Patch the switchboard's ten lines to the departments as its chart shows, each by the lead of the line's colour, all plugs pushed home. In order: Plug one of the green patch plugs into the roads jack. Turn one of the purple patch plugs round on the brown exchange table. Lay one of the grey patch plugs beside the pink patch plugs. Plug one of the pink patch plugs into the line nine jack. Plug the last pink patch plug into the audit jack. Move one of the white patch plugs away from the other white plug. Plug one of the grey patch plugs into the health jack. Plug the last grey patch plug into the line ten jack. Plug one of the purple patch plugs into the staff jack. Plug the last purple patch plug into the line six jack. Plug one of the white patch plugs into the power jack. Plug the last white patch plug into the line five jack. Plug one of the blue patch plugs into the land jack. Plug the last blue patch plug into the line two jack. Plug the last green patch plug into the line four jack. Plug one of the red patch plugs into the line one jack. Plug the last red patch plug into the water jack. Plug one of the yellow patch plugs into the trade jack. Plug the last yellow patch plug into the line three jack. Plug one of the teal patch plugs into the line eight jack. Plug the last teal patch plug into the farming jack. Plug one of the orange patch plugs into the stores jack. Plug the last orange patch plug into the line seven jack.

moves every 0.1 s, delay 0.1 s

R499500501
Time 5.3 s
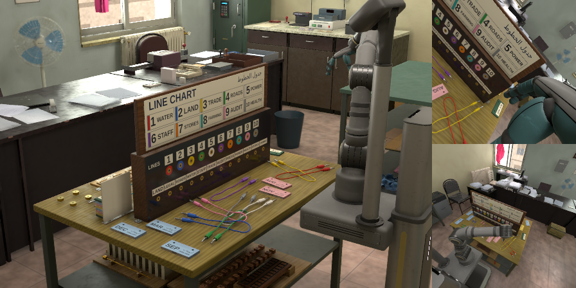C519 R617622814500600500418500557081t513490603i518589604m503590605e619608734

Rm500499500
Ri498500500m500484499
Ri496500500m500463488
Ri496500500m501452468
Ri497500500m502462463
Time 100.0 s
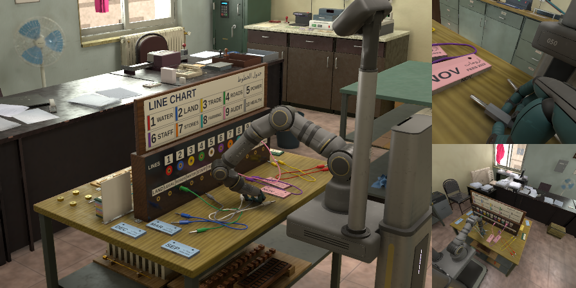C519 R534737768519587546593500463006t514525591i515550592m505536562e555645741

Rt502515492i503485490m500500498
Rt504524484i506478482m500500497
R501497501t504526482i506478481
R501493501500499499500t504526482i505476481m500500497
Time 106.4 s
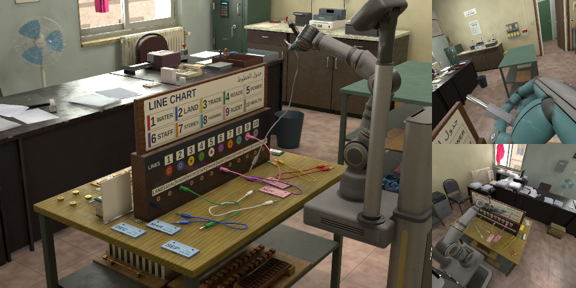C519 R571599818442550564574500567002t514529589i516549591m506538553e636609725

hold
hold
hold
hold
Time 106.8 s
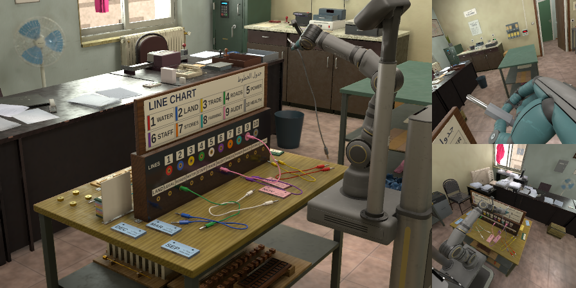C519 R572598819442550564574500568002t514529589i516549591m506538553e638609727

hold
hold
hold
hold
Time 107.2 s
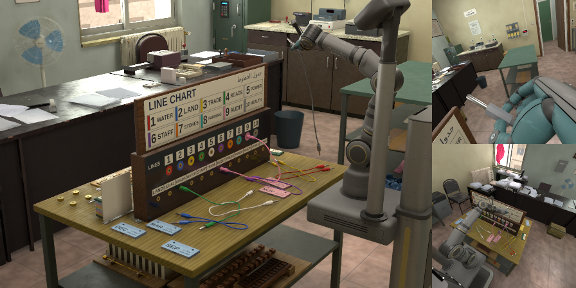C519 R572599819442550564574500568002t514529589i516549591m506538553e638609727

R499499507
R497498513500499500500
R494497524500498500500
R492496533500497500500
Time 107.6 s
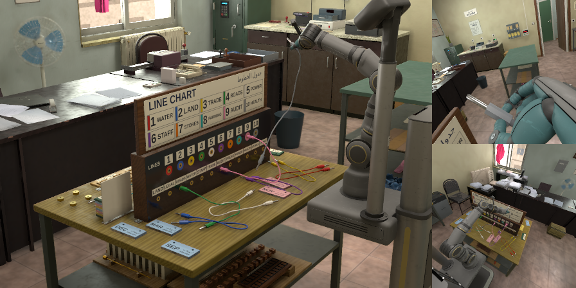C519 R571598823441550563573500568002t514529589i516549591m506538553e636609729

R487495543500496500500
R483496549500496500500
R478498550
R474501547501498500500
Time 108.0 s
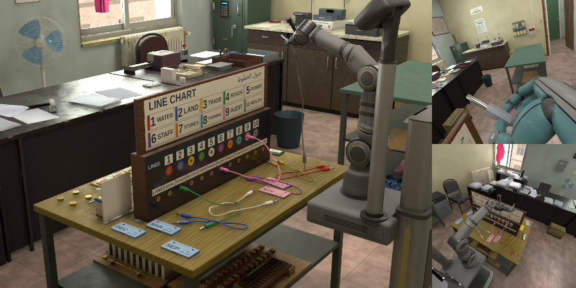C519 R565597839438551560570500571002t514529589i516549591m506538553e625608738

R470503543501498501500
R469505539
R470508536
R473512532500499500500
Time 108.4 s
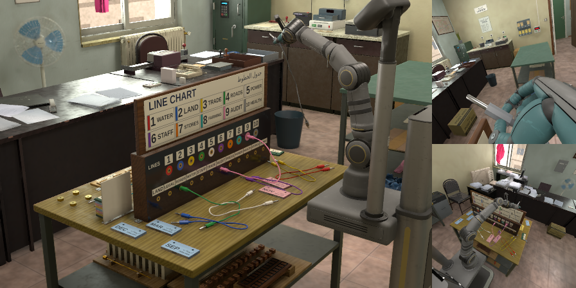C519 R555598853437550559569500573002t514529589i516549591m506538553e612611750

R478518525
R486523517
R497529507500500499500
R508534499499499498500
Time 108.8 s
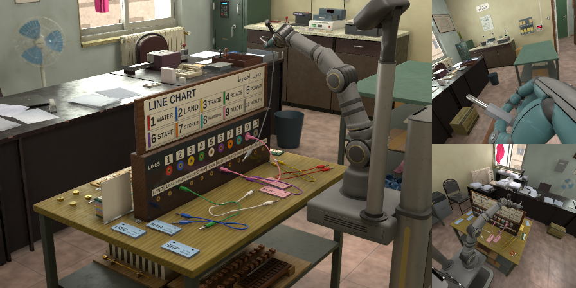C519 R549606860437550559568500573002t514529589i516549591m506538553e607613755

R520537491498499498500
R528539486497499497500
R535539481496499496500
R538540479495498495500
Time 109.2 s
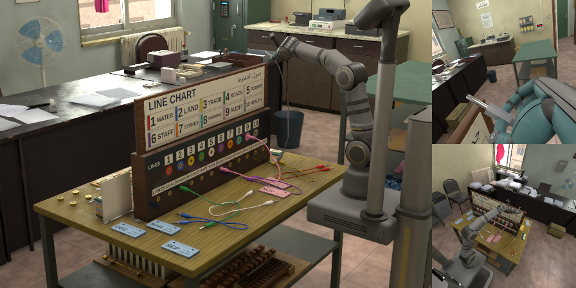C519 R557620856438554557567500574002t514529589i516549591m506538553e616609747

R541541479495498495500
R541542479495498495500
R540544480494499494500
R538546480494499493500
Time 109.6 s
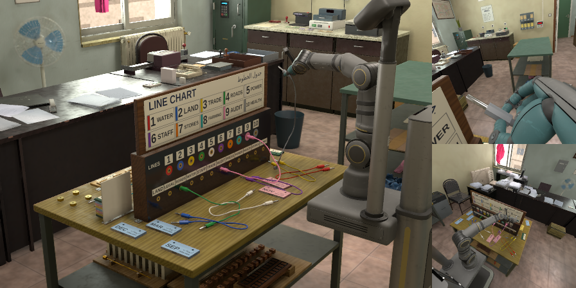C519 R572635848440561552565500576002t514529589i516549591m506538553e628608737

R537549481494498493500
R537550482493498493500
R536552482493498492500
R533552482493498492500
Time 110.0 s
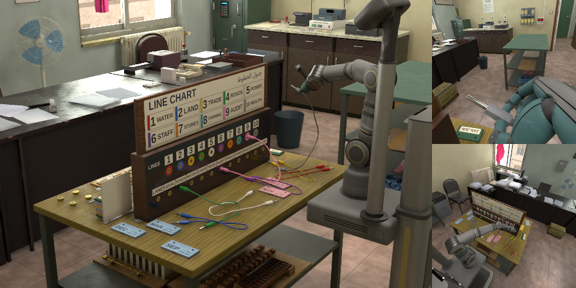C519 R586653841444569546564500577002t514529589i516549591m506538553e634608731

R526553482493498492500
R518552481493498493500
R507553480494499493500
R497553479494499493500
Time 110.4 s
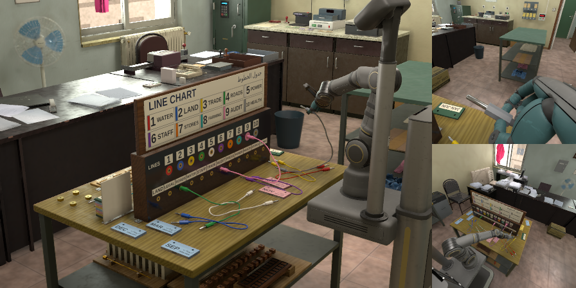C519 R593672833450577539562500579002t514529589i516549591m506538553e635609729

R488553479495500493500
R480552481494500493500
R472549484495500493500
R465545489494499493500
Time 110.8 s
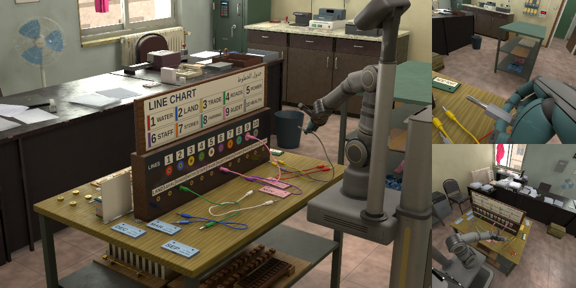C519 R588691826457584534562500579002t514529589i516549591m506538553e628608735

R456539495494499493500
R450534501494499493500t506524485i507476477
R446530507495499494500
R446526512496499495500
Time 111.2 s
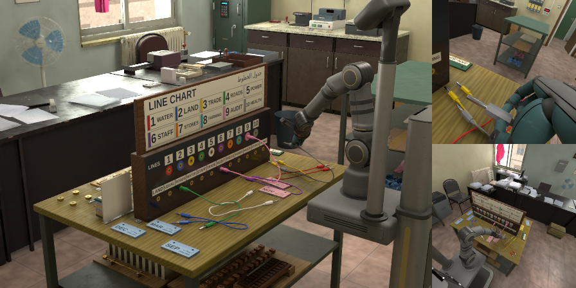C519 R571704825464589528561500579002t516529590i515549591m506538553e613610749

R448522517497499496500
R453518521498500497500
R458515524
R463513524499500500500t503526481i506475479
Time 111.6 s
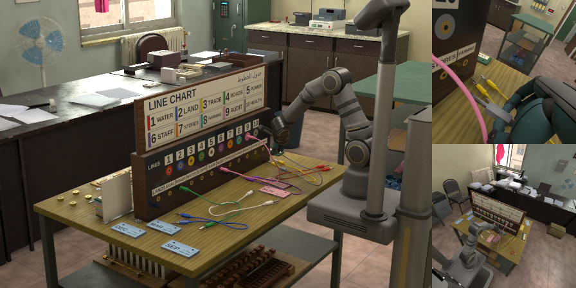C519 R554712832469592525561499580002t516528589i515548591m506538553e599618760

R469513520
R474514515
R482514508
R487513502
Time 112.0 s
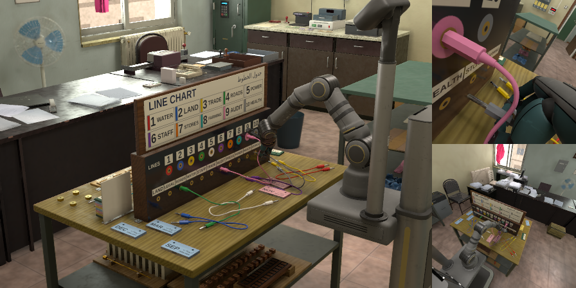C519 R544717837468592524561500580002t515529589i516549591m506538553e592625766

R493510499
R496508498
hold
hold
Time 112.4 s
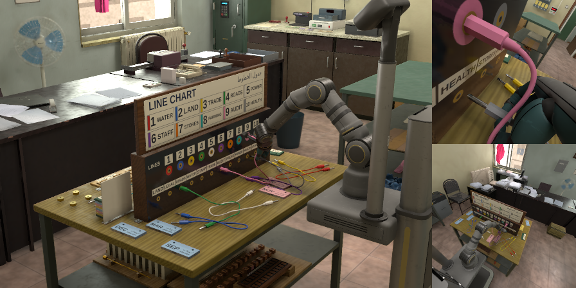C519 R542720837468592524560500580002t515529589i516549591m506538553e590627767

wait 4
R501499500
hold
hold
hold
R498501499501499501500
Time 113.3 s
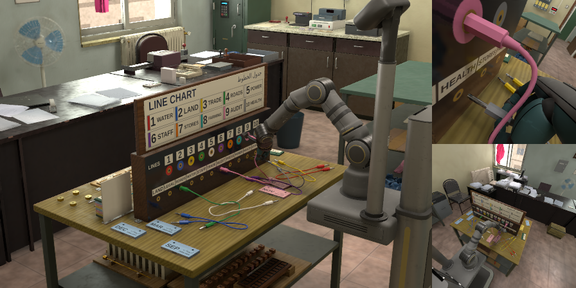C519 R542720837468592524560500580002t515529589i516549591m506538553e590627767

R496502498501498501500
R496502499
R497501501
R496500503
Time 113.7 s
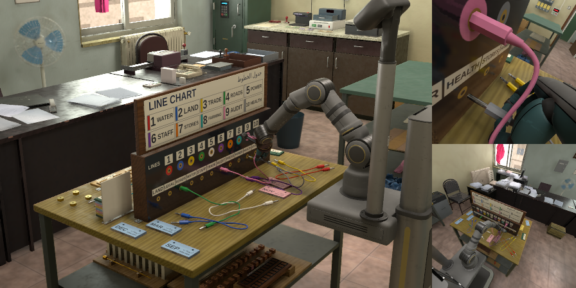C519 R540721836467591524559500581002t515529589i516549591m506538553e590628767

R495500504
R493500505
R492499506
R492499506501500501500
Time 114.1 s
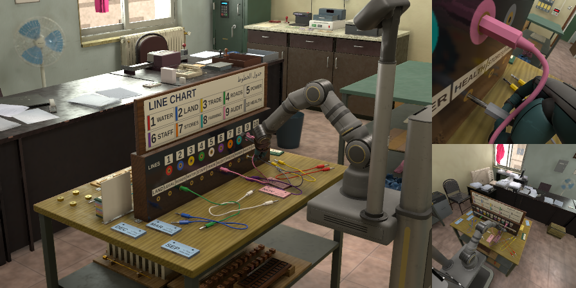C519 R538721838467591524559500581002t515529589i516549591m506538553e589629768

R493500506
R493500505502500502500
R492499506502500503500
R490499507502499503500
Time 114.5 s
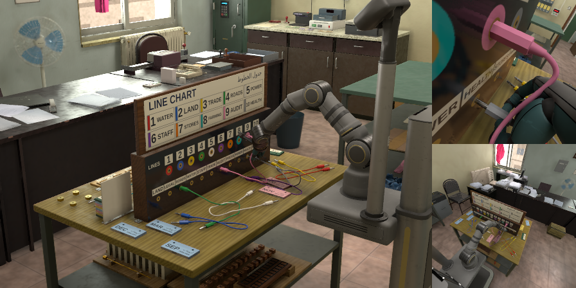C519 R536721840465590526559500581002t514529589i515549591m506538553e588631768

R490500507502499503500
R490499507502499503500
R488499508502500503500
R488500508502499503500
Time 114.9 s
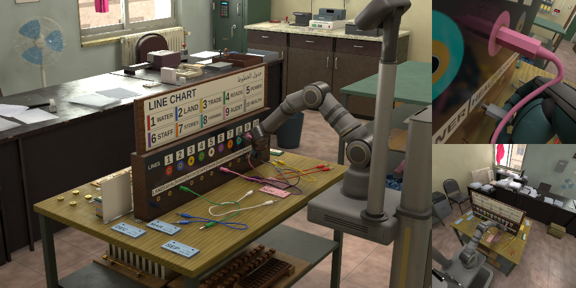C519 R534721842461588529559500581002t513529589i515549592m506538553e587632769

R489500507
R492499505501499502500
hold
hold
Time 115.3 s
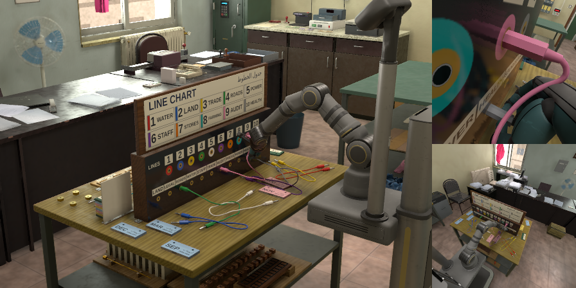C519 R533721842459586530559500581002t513529589i515549592m506538553e586633769

hold
R496500502t506525482
R499500499t505519490i505480486m500500502
R500499499t502504498i501495496m500500505
R500499498t501492501i499508499m500498507
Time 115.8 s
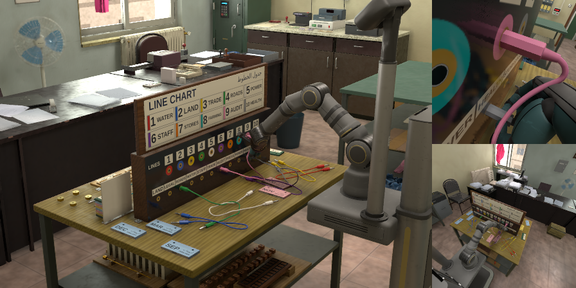C519 R533720842459586530559500581002t514529590i515550592m506537554e586632768

R502497497t500490501i499510499m500499507
R506494495t500490502i499510500
R513491491500501499500t500492501i499506500m500501504
R520489486500503499500i500501501
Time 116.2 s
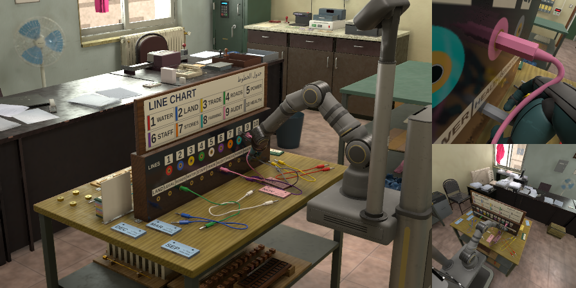C519 R534719840459586530559500581017t514519591i514560591m506536561e588629767

R529488478500506500500t500500499m500500501
R536489472500509500500t500502500
R543492467500512500500t500503500i500499500
R547493467500514500500
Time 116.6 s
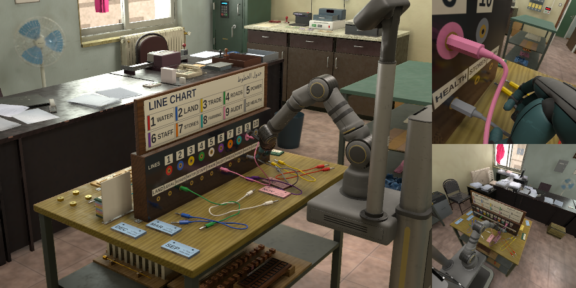C519 R546715831462586534566499575017t514519591i514559592m506537563e593621761

R547490473500516500500
R544486482500516500500
R537488496500517500500
R529494509501517500500
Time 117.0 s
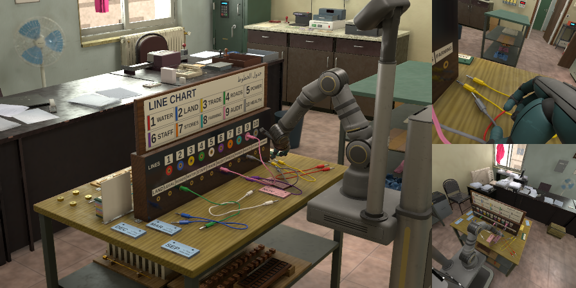C519 R562711824468585541579500561016t514520591i514559592m506537562e601615755

R518506522501517500500
R509519529501516500500
R501533532500514501500
R496542531500513501500
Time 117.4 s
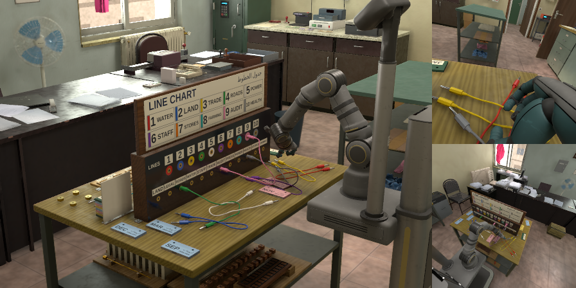C519 R567716833477585548590500544016t514520591i514559592m506537562e595621761

R495541527501510501500
R495535522501507500500
R496524515
R497516510500502500500
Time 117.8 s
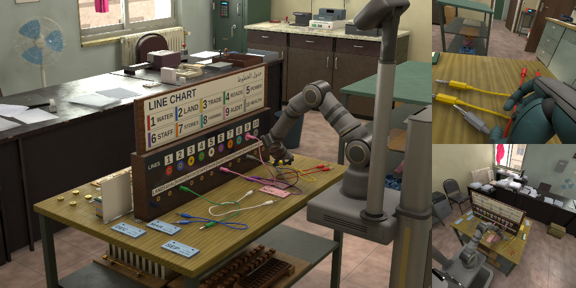C519 R565729842482584550594500535016t514520591i514559592m506537562e587633770

hold
R500503502
hold
hold
R499502506
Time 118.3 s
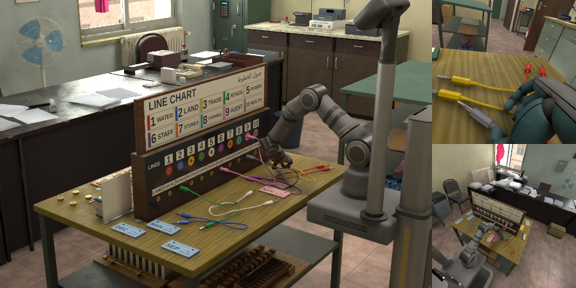C519 R565731843482584550594500534016t514520591i514559592m506537562e586635771

R497505512
R497509515
R497512514500500501500
R498511509
